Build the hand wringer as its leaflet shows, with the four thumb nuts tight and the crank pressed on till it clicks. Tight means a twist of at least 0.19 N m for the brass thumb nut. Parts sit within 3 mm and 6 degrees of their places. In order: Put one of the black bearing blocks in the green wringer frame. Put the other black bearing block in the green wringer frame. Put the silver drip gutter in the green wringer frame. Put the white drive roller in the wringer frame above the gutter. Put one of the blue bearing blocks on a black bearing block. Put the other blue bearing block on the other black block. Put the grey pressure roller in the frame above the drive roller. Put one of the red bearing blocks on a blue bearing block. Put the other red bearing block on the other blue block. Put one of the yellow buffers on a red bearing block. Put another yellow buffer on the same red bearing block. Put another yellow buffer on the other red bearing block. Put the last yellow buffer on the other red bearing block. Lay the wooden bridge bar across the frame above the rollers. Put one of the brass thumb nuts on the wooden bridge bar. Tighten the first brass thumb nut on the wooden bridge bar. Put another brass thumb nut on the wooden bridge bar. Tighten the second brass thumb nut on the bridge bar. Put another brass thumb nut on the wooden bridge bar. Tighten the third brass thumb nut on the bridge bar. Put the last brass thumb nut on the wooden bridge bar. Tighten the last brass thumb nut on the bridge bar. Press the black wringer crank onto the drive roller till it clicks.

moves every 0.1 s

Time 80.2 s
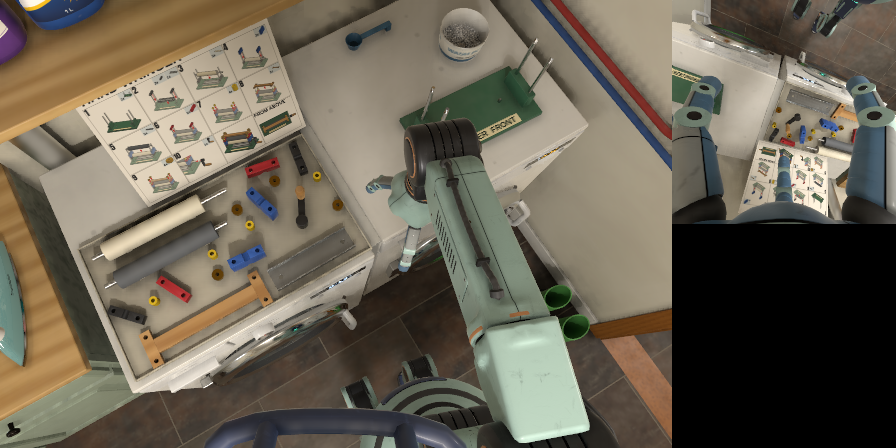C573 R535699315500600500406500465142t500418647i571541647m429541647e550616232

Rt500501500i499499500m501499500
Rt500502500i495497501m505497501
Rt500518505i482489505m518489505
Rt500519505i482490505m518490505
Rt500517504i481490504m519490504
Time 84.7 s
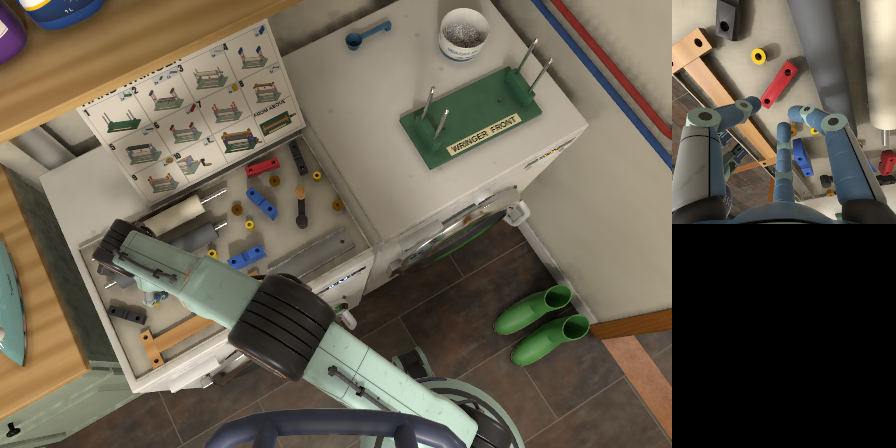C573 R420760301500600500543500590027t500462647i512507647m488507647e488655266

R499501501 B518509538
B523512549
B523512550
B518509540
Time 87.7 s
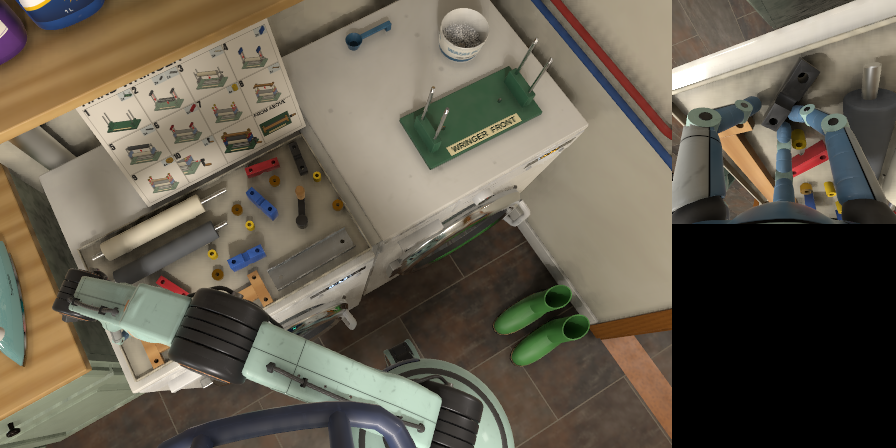C573 R398776285500600500529500596026t500464647i512507647m488507647e468664264

Rt500512500m502499500
Rt500512500
Rt500503499i498499499m501499499
Rt500509496i486491492m513491492
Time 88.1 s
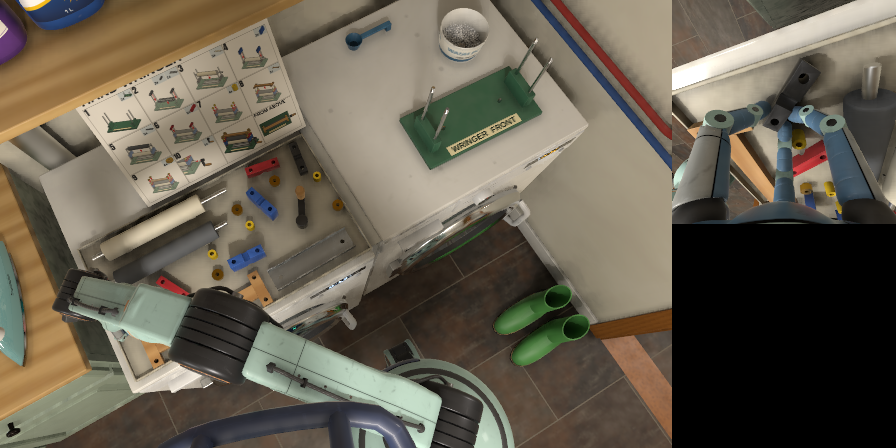C573 R398776285500600500529500596018t500474648i510507647m490507647e468664264

Rt500518490i475484481m524484481
Rt500526486i471482475m529482475
R501498501i474484477
R506486504500501500500i474483477
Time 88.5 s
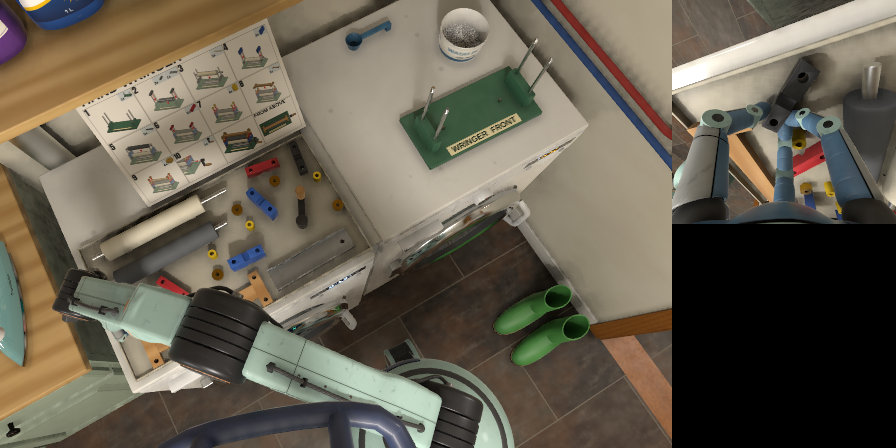C573 R398775285500600500529500596010t500475646i505505644m494505644e468664264

R514473508500502500500
R526467514500504500500
R536468519500505500500
R541470522500506500500
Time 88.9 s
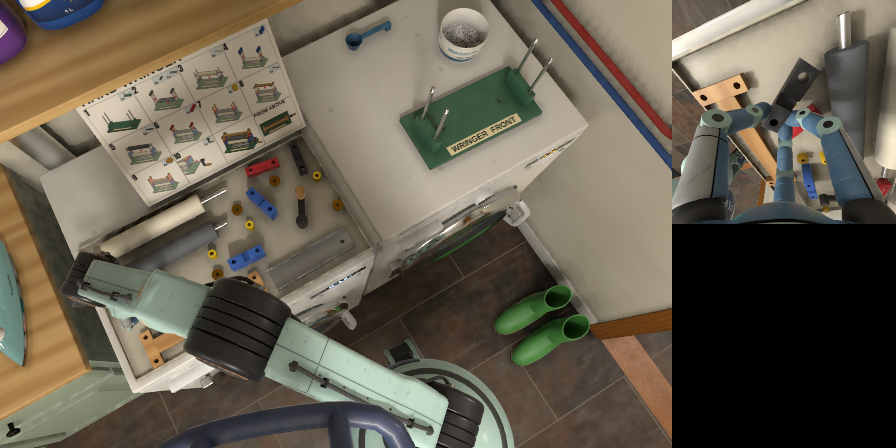C573 R409763291499600500534500594010t500475646i505505644m494505644e477652266

R541472523500506499500
R542473523500507499500
R542474523500507499500
R543473524500506499500
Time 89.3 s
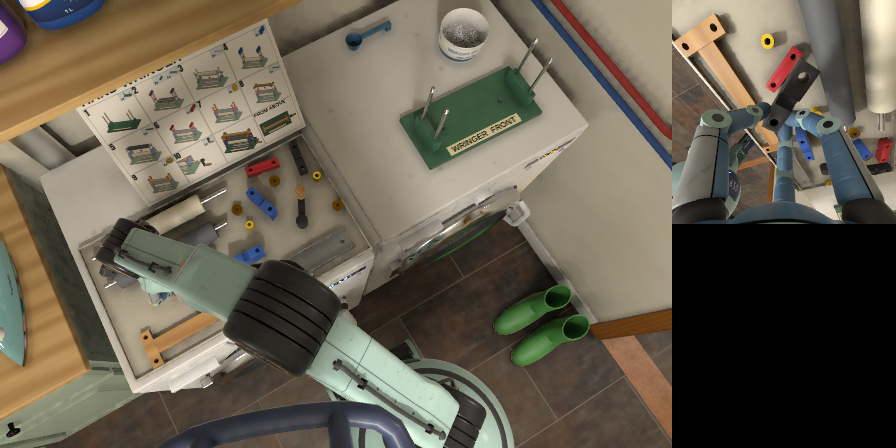C573 R427751301499600500543500590010t500475646i505505644m494505644e492640268

R543473523500506499500
R542473523500506499500
R542472523500507499500
R542473523500507499500
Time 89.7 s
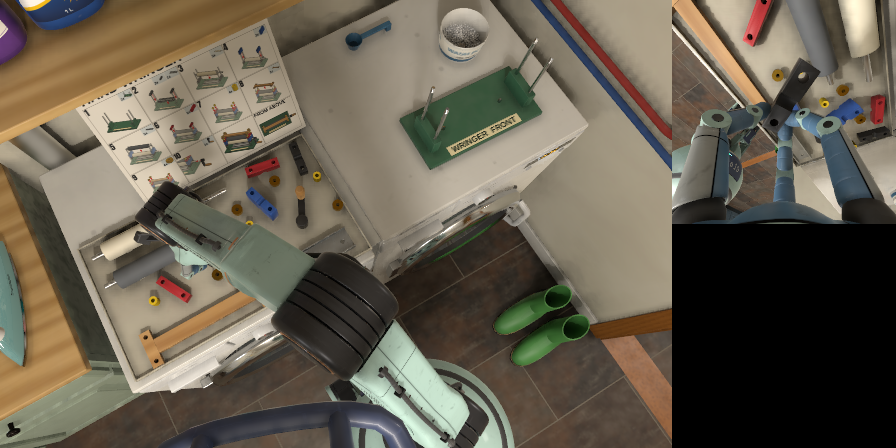C573 R445739311500600500551500586010t500475646i505505644m494505644e506631267

R542473523500506499500
R542473523500506499500
R542473524500506499500
R543474524500506499500
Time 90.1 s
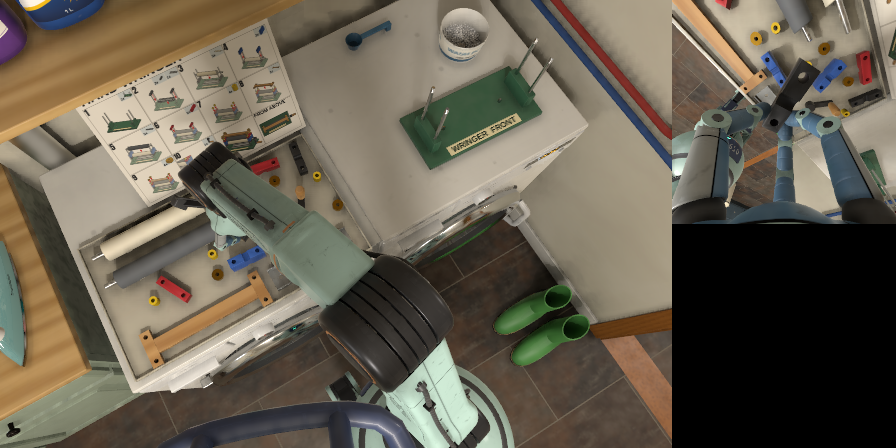C573 R464727321500600500559500581010t500475646i505505644m494505644e518625265

R543477524500507499500
R545481525500507499500
R545486526500506499500
R547491527500506500500
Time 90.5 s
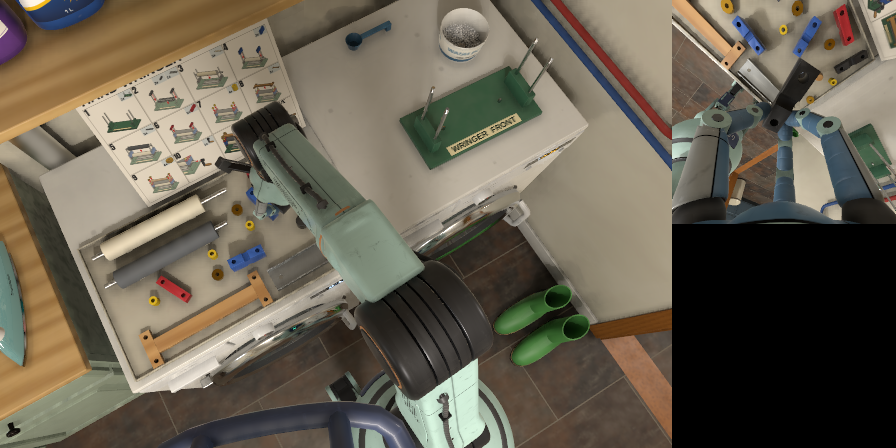C573 R481719330500600500566500575010t500475646i505505644m494505644e526623263

R548496527500506500500
R549498527501506499500
R547500527501506499500
R547500527500507499500
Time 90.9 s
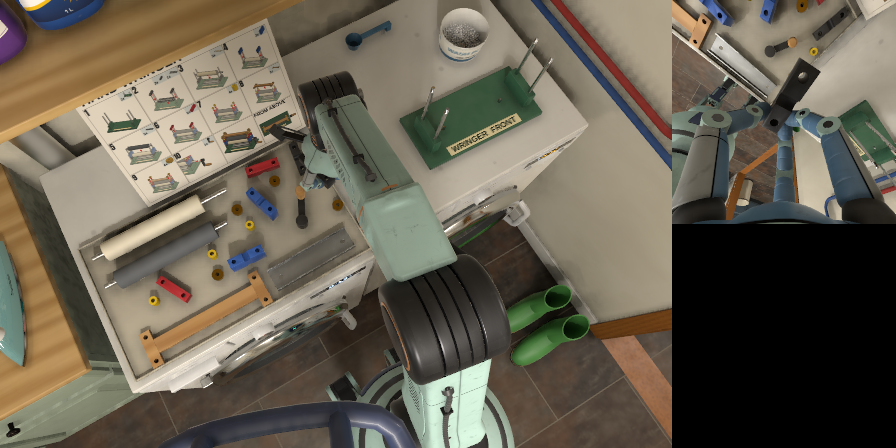C573 R504717344499600500573501568010t500475646i505505644m494505644e530623266

R548500527500507499500
R548500527501506499500
R547500526501506499500
R547501526500506499500
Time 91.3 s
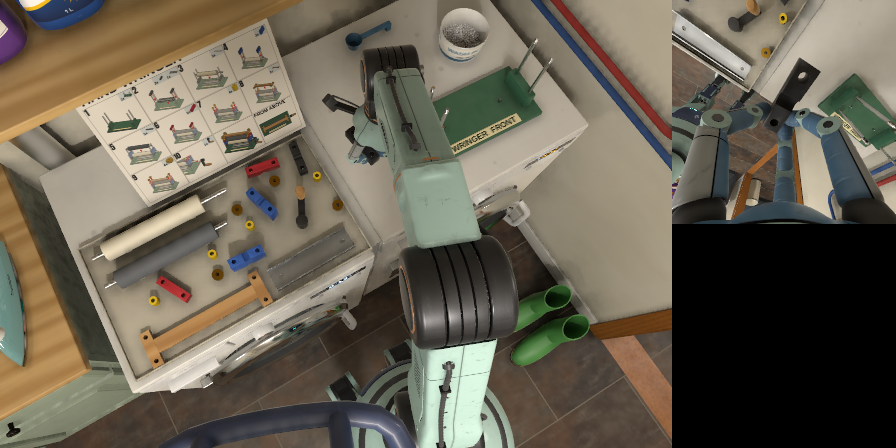C573 R525717355499600500580500560010t500475646i505505644m494505644e534625273

R548501527500506499500
R547500527501506499500
R546500526501506499500
R543501524500506500500
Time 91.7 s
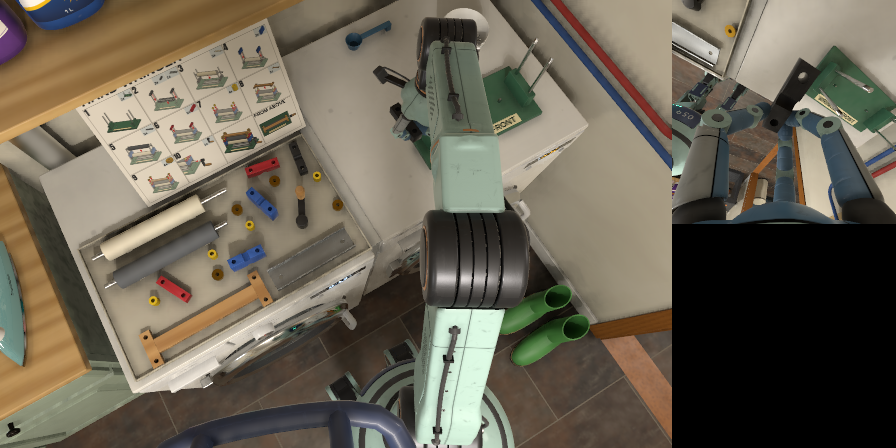C573 R546717367500600500585500553010t500475646i505505644m494505644e540630283

R537502520500505500500
R527504515501503499500
R518506510501502499500
R509504505
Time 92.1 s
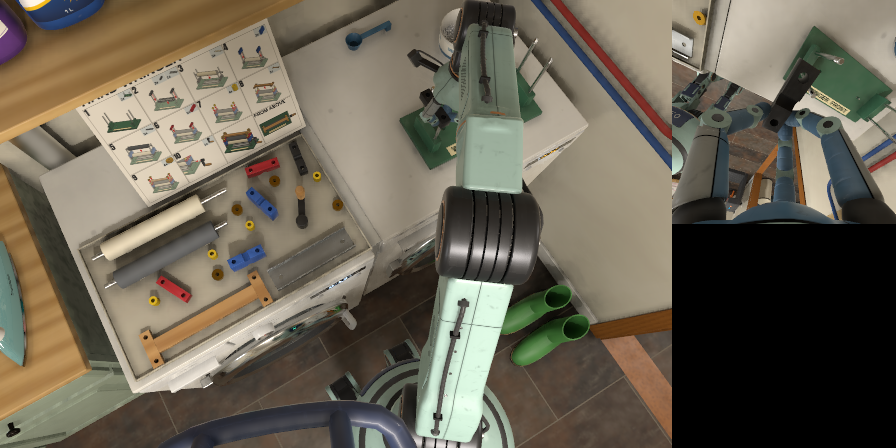C573 R559719374500600500588500548010t500475646i505505644m494505644e545635290

hold
hold
hold
hold
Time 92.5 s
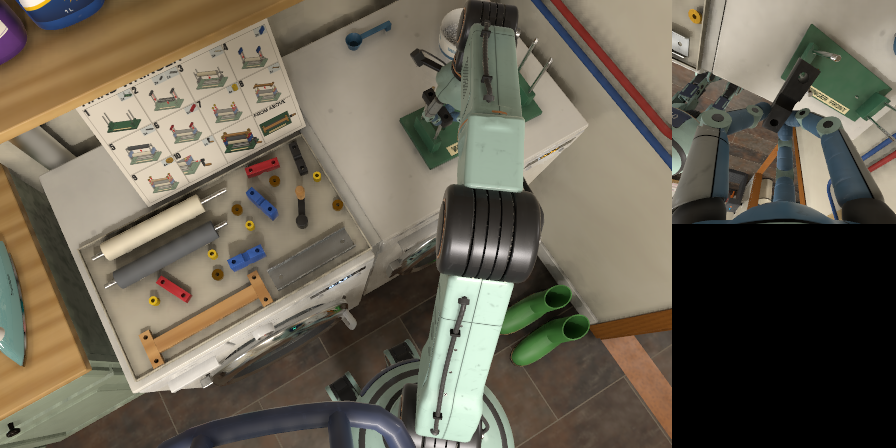C573 R559719374500600500588500548010t500475646i505505644m494505644e546635290

R503505508
R506509516500501501500
R507511520
R507510519501500501500
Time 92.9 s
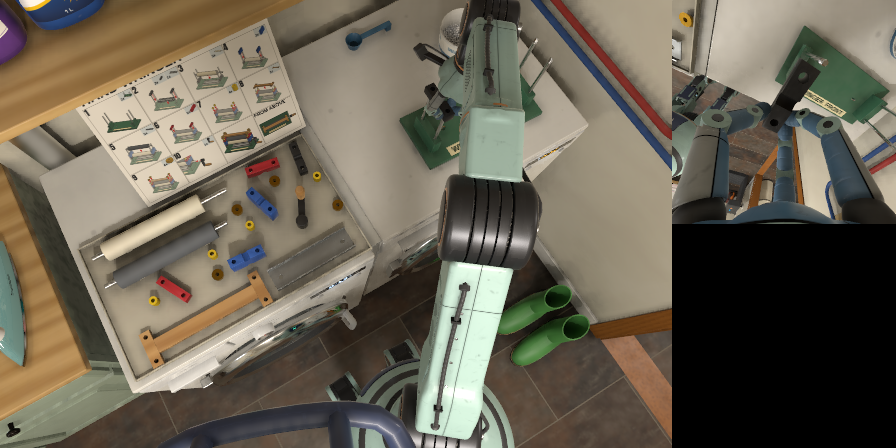C573 R561722380499600500588501547010t500475646i505505644m494505644e547640296

R506509516501500501500
R505508513
R503507509
R502506505
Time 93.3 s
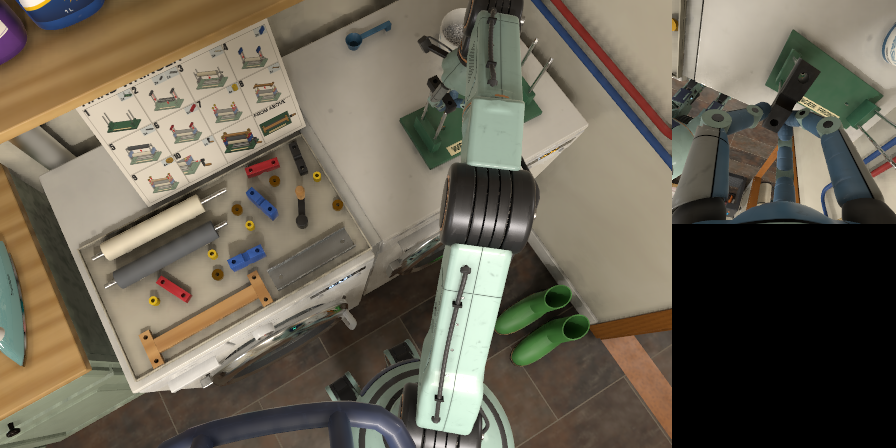C573 R564726385498600500588501547010t500475646i505505644m494505644e549645301

R501504502
R500504500
R500505500
R500506500500500501500
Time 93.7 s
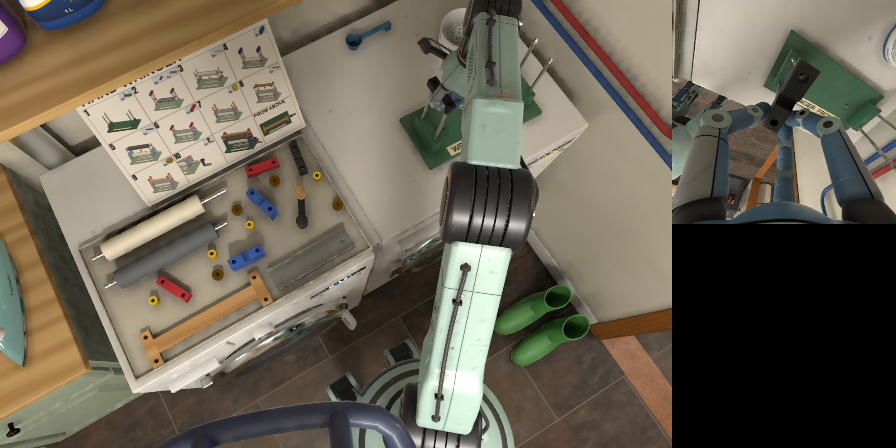C573 R564728386498600501588501547010t500475646i505505644m494505644e549646302

R500508500
R500509500
R500509500
R500508500
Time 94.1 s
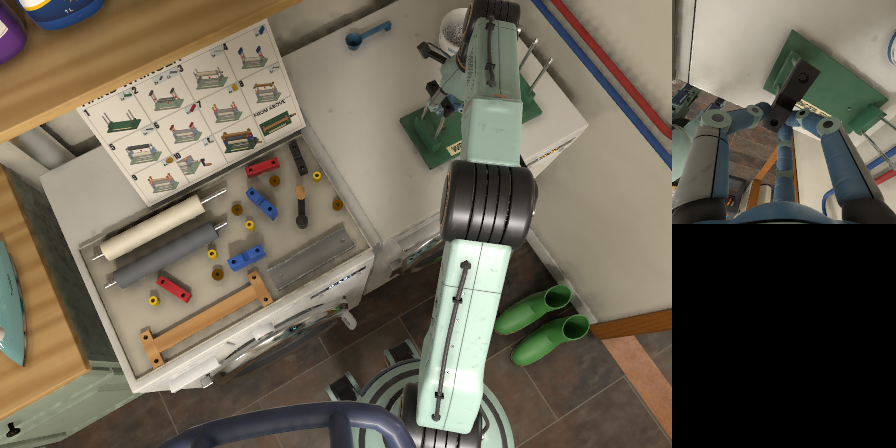C573 R564732386497600500588502547010t500475646i505505644m494505644e550647303

R500505500
hold
hold
hold
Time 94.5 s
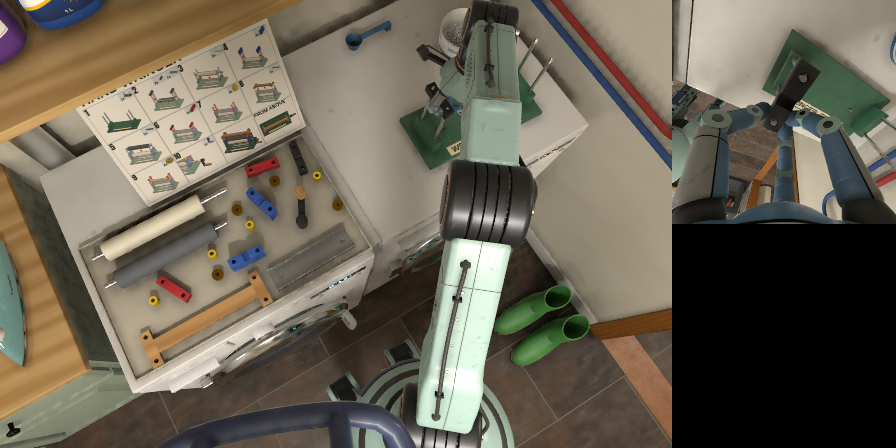C573 R564733386497600501588502547010t500475646i505505644m494505644e550647303

R500504500504500502500t500522490i477485481m524485481
R501509499507500503500t500520491i479486483m521486483
R501511498509500505500t500518492i481487485m520487485
R501513498510500506500t500517493i482487487m518487487
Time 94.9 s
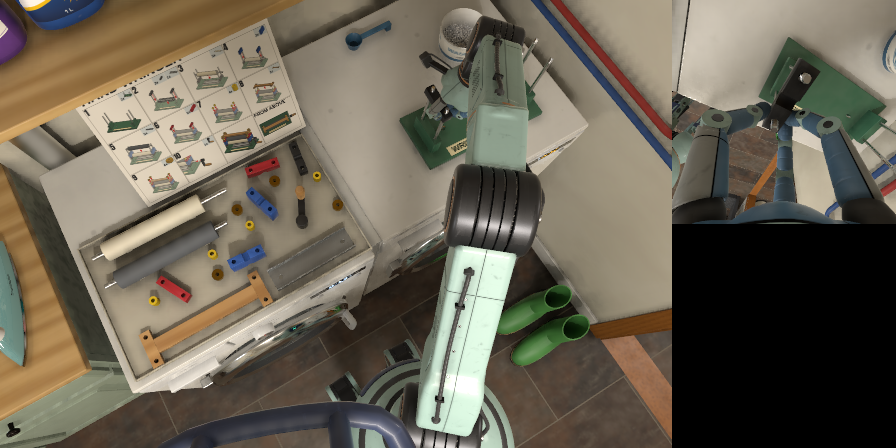C573 R564736386493599509588502547010t500475646i505505644m494505644e550644300

R501514499511500506500t500516493i483488487m517488487
R501515499511500505500i484488488m517488488
R501515499511500505500t500516494i484489488m516489488
R500515498511500506500t500515494m516489489
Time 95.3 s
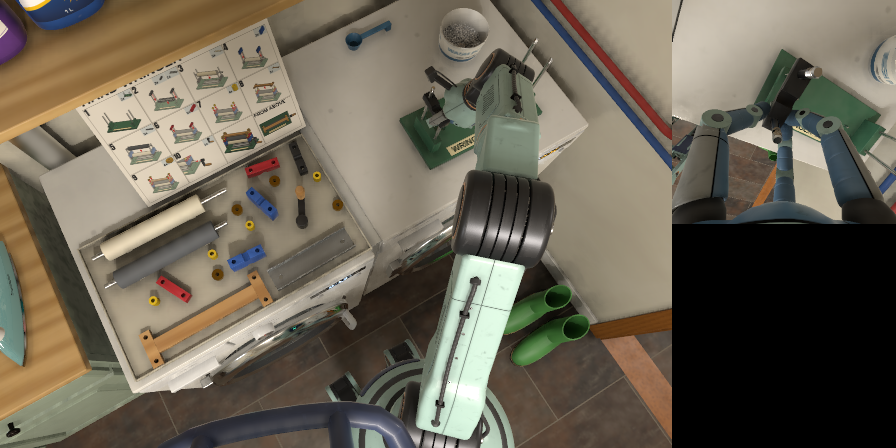C573 R564743385484595527588502548011t500474646i505505645m494505645e552641296

R500516499511500506500i485489489
R501517499511500506500
R501517499510500505500
R501518499509500504500m515490489
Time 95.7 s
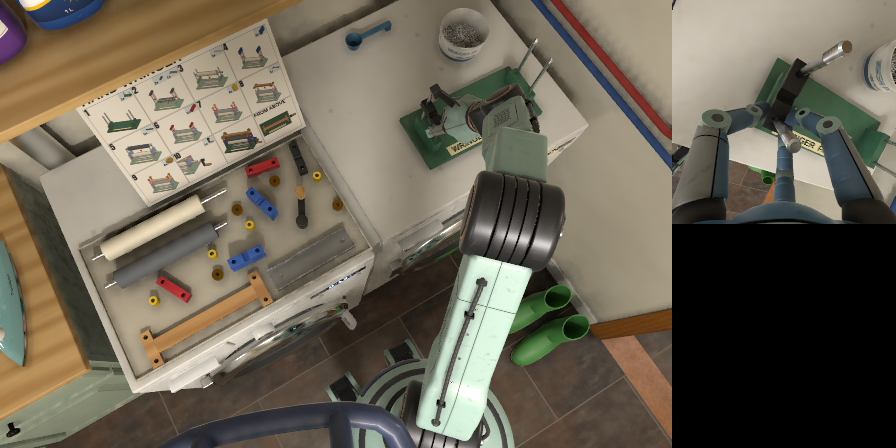C573 R564751385477588541588501548010t500474646i506505645m495505644e555640296

R501520500
R500521500
R499518500499500500500i485490489
R500515500498500499500m514490490
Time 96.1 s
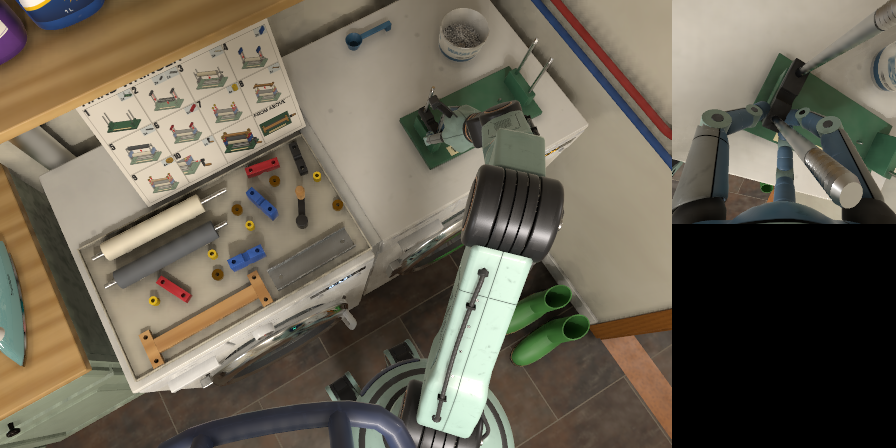C573 R564758385476587542588501548010t500474646i506505645m495505644e556644299

R500512501497500498500
R500509501497500498500
hold
Rt500515494
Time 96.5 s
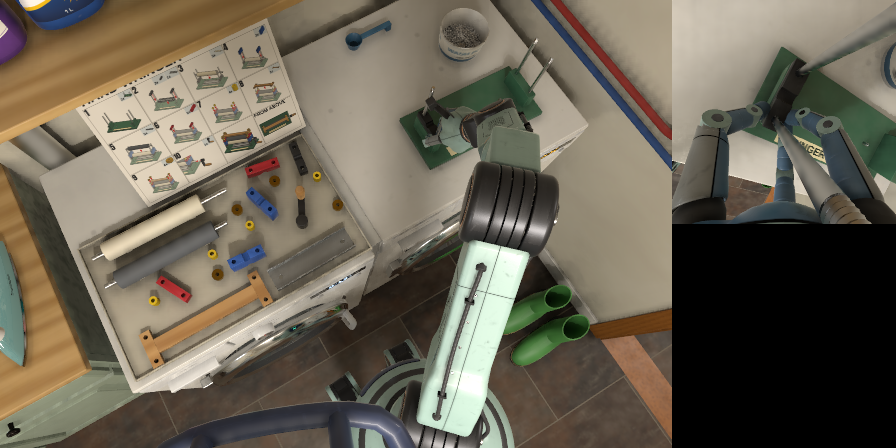C573 R564762385478589539588501548010t500474646i506505645m495505644e556646301

R500501500
hold
R500502500499500500500t500496500i504501501m495501502
Rt500493499i506502501m493502502
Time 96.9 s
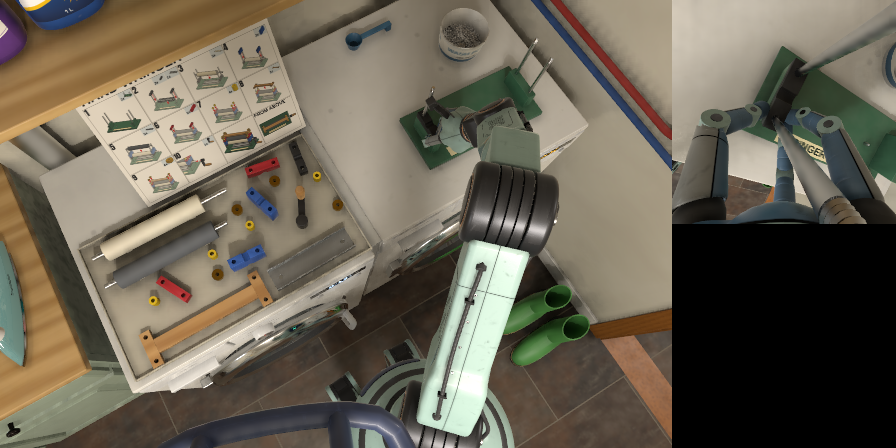C573 R564762385478589539588501548012t500473646i506505645m495505645e556646301

R500501500i505502501
Rt500493499i505501502m494502502
Rt500493501i502501501m498501501
Rt500495501i501500500
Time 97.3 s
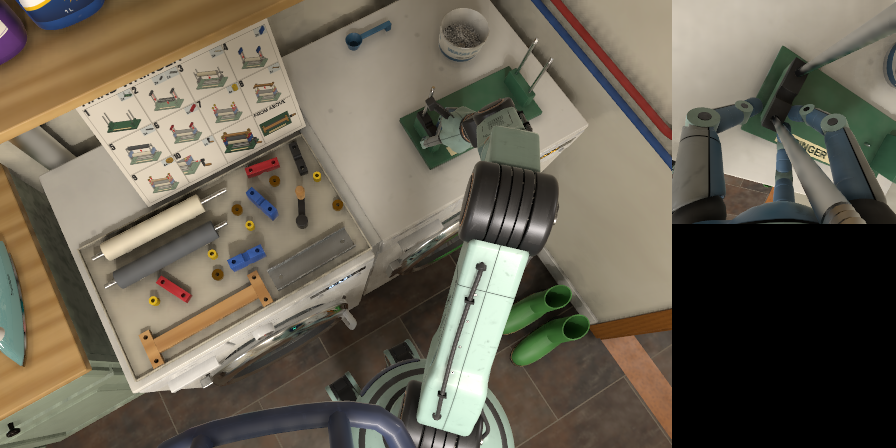C573 R564762385478590538588502548027t500463646i512507647m487507647e556646301

Rt500498501m501500500
hold
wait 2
R501484500
R502467501
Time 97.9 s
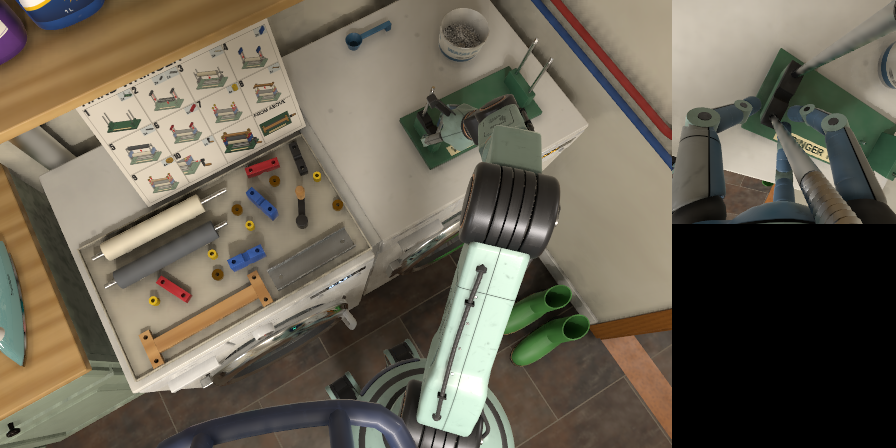C573 R565757386478589539588501548027t500462646i512507646m488507647e556645300

R501455501
R500451500
R499447500
R496448499
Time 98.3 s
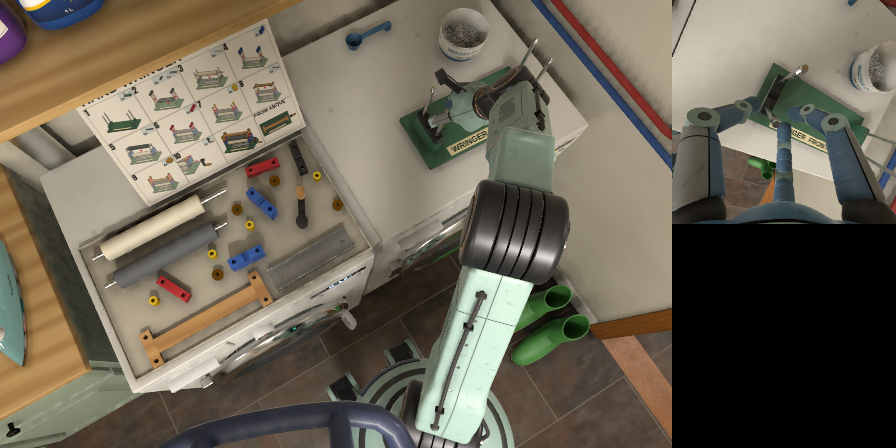C573 R564735386478589539588501547027t500462646i512507646m488507647e553636291

R485454497497501499500
R472462495494502498500
R459481493492502497500
R451500493492502497500
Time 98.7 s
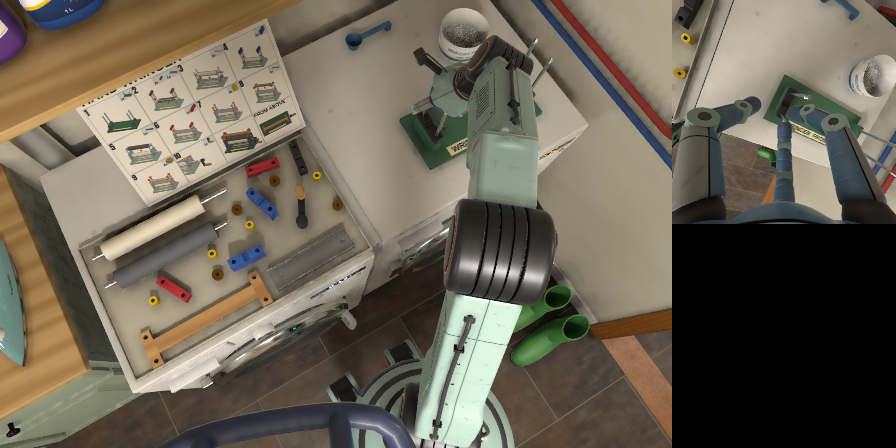C573 R554723383481592533589502545027t500462646i512507646m488507647e547631284

R449513492493502497500
R452520492493502497500
R454525492493502497500
R455529493493502497500
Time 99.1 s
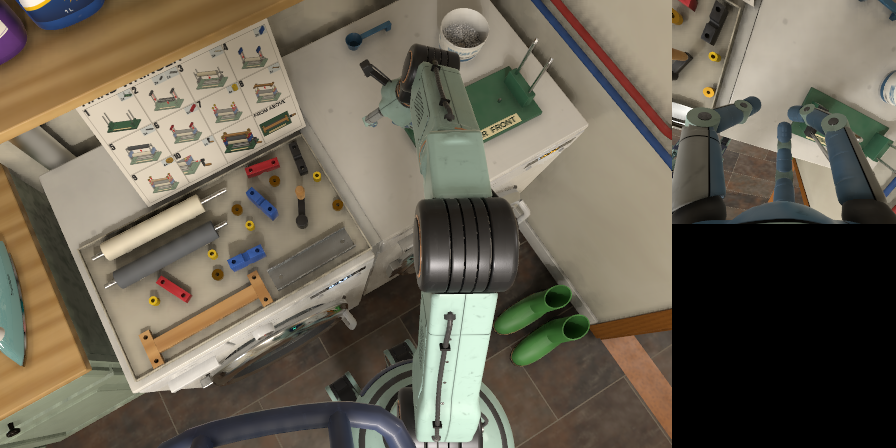C573 R530732379488597522591502542027t500462646i512507646m488507647e538632286

R455529493493502497500
R456529493493502497500
R456529492493502497500
R456529492493502497500
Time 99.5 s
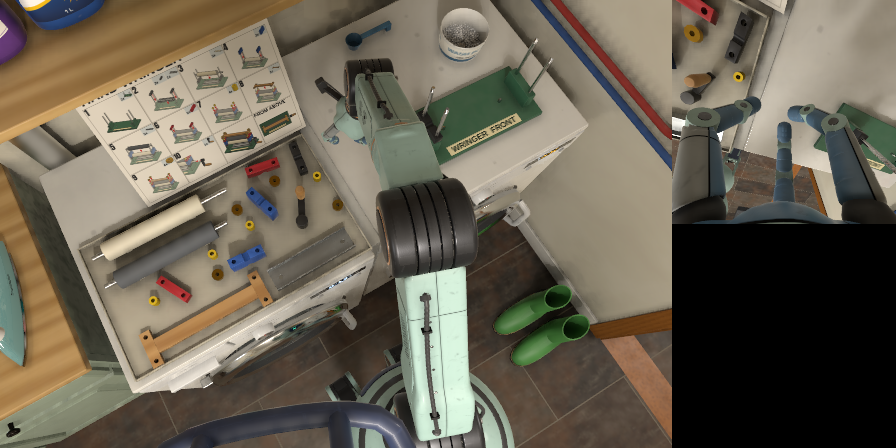C573 R511745376493599512592501539027t500462646i512507646m488507647e530638293

R456529493493502497500
R457529493493502497500
R461527494494502497500
R468525494495501497500
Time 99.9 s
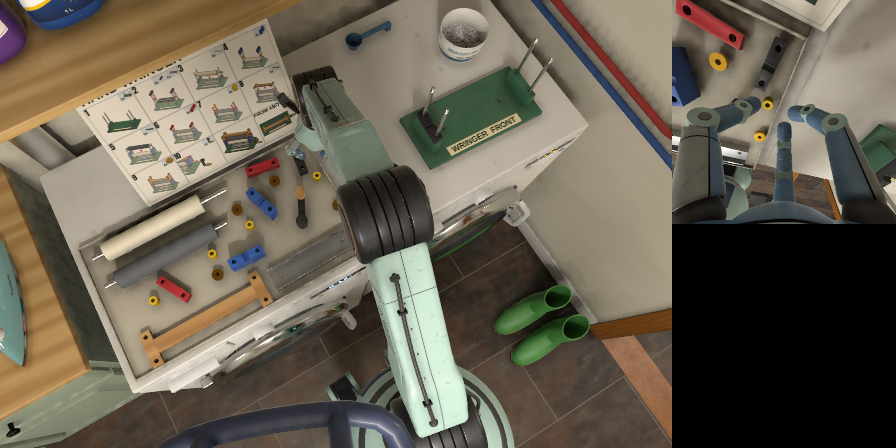C573 R493757372499600502593500536027t500462646i512507646m488507647e519648300

R478521496497501498500
R487517498
R494509499
hold
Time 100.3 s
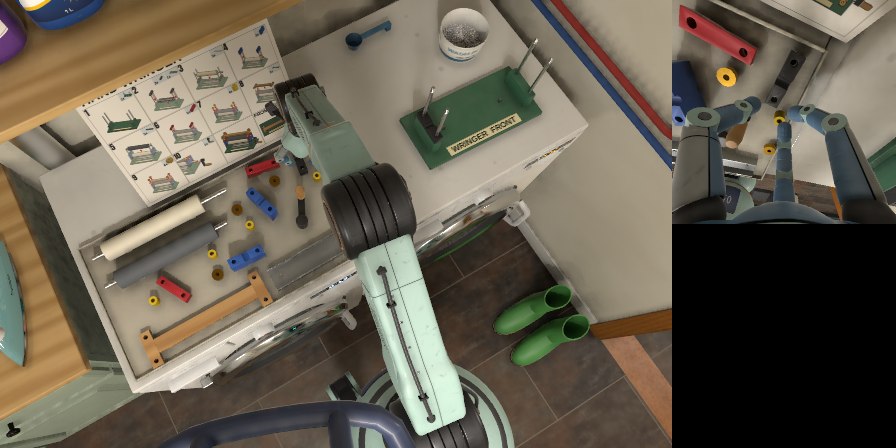C573 R488763371500600501594499535027t500462646i512507646m488507647e514653303

R500500500
R500500500499500500500
hold
hold
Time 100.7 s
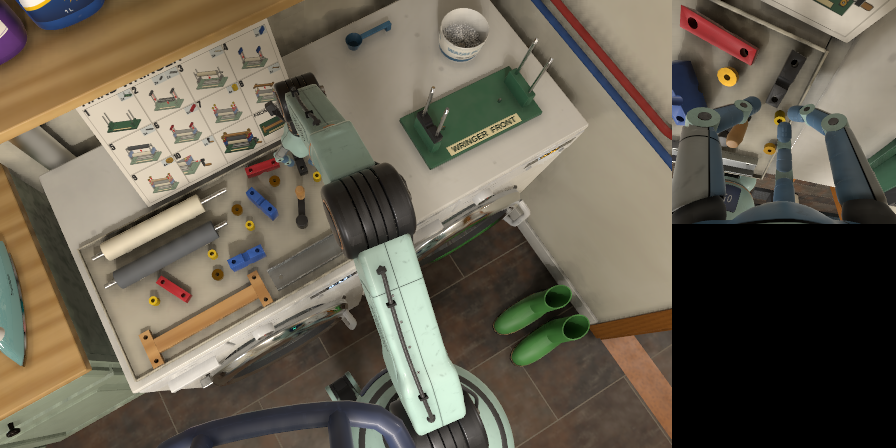C573 R488763371500600500594500535027t500462646i512507646m488507647e514654303

hold
R499510500
R497519501500499500500
R497521501
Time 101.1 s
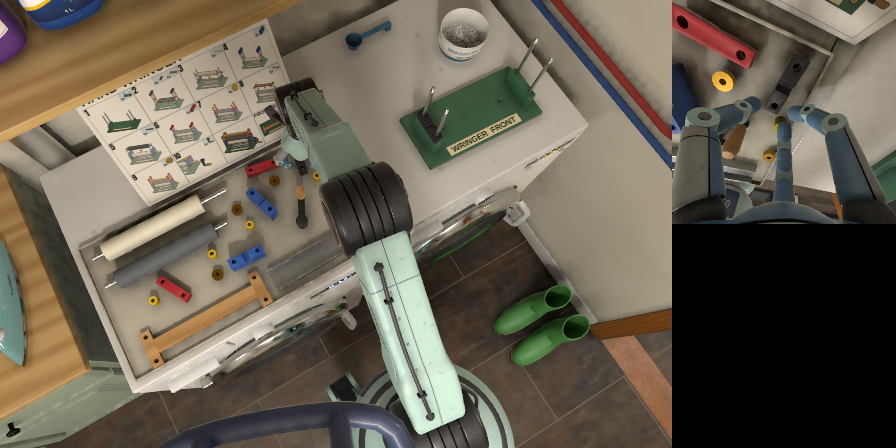C573 R487768372500600500593500536027t500462646i512507646m488507647e514656304

R499519501501499500500
R500516500
R500511500
R500506500
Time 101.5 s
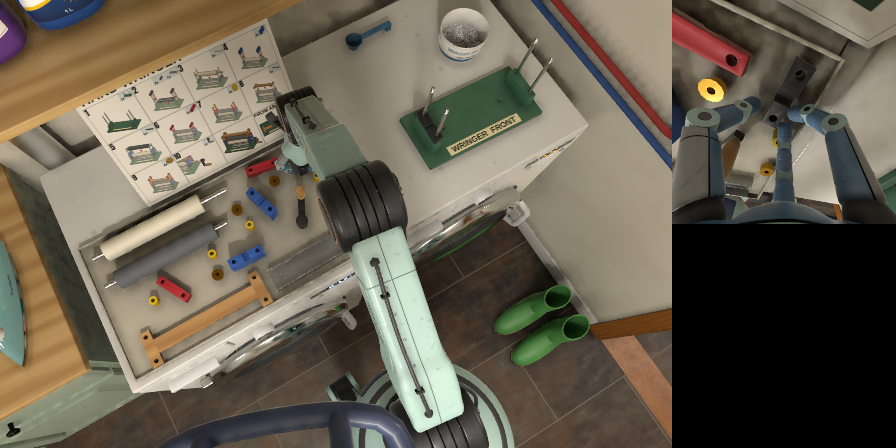C573 R487774372500600500593500536027t500462646i512507646m488507647e513659306

hold
Rm499499499
hold
Rt500505500i499500500m500499500
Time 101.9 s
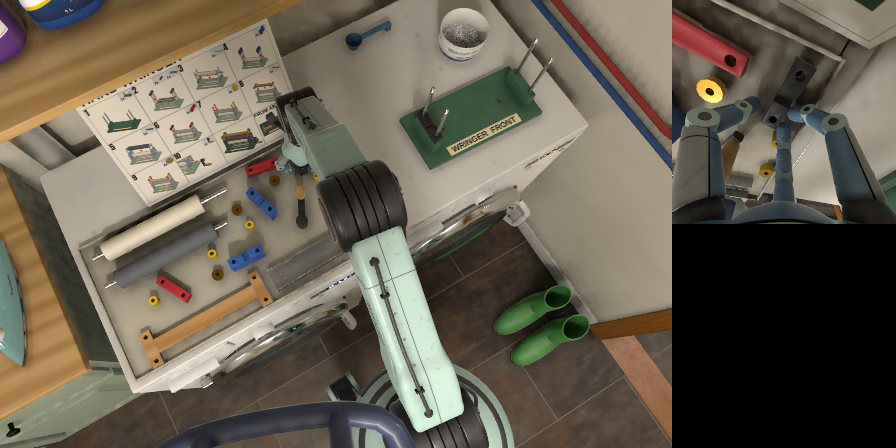C573 R487775372500600500593500536027t500462646i512507646m488506646e513660306

Rt500511500
Rt500511500
Rt500512500
Rt500506500
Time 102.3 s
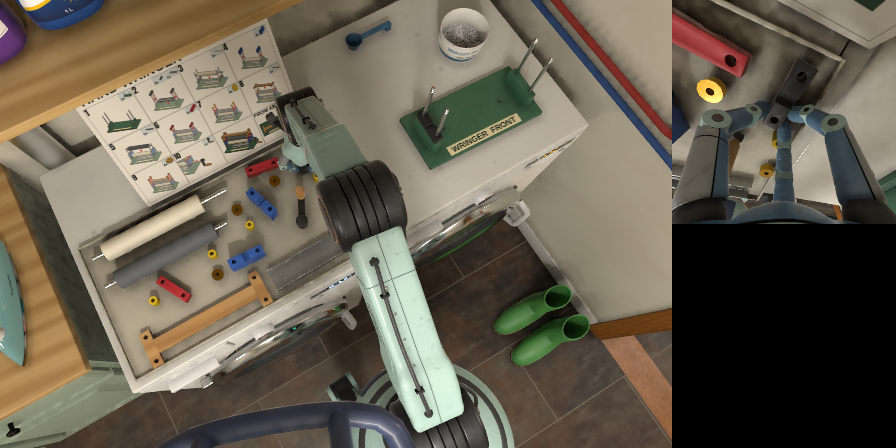C573 R487775372500600500593500536019t500473647i511507646m489507647e513660306

Rt500508496i488493493m512493493
Rt500517491i477485483m524485482
Rt500524486i471482475m530481474
R501498500t500525487i475484478m525484478
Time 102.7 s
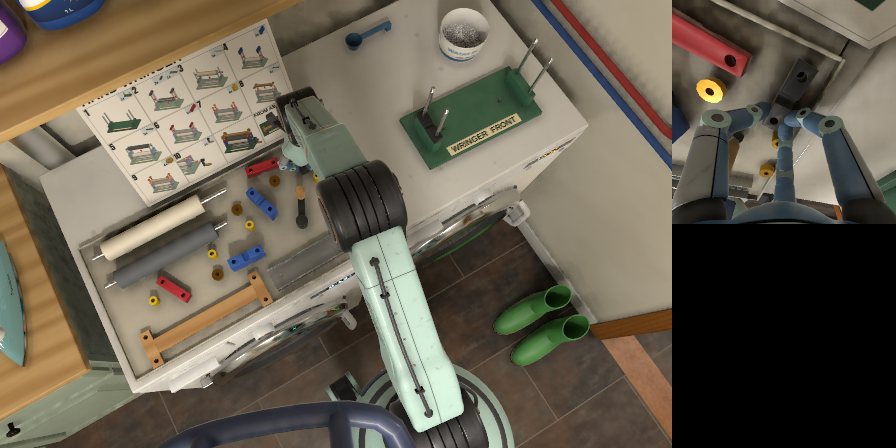C573 R487775372500600500593500536010t500475646i505505643m495505644e513660306

R505486501i475484478m525483478
R511473502500499500500i477484480
R522466503
R532465505500499500500
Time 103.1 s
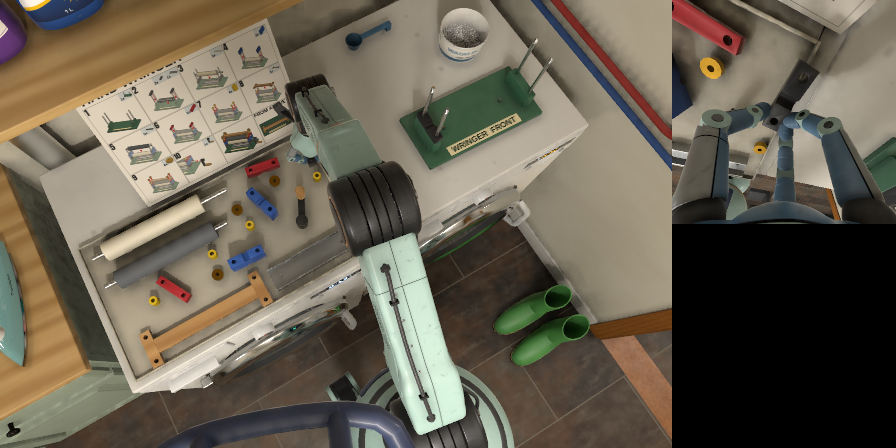C573 R493765373500600501593500537009t500475645i503505643m496505644e516654304

R537466507499498500500
R539467507499498500500
R539467507
R539467506500499500500
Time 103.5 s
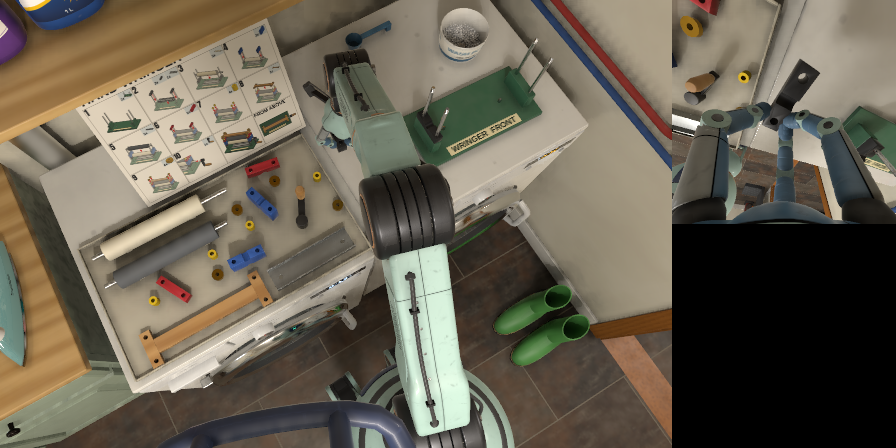C573 R511748376500600500592500539009t500475645i503505643m495505644e525646300

R539467507500498500500
R539467507500498499500
R540467507500498499500
R540468507
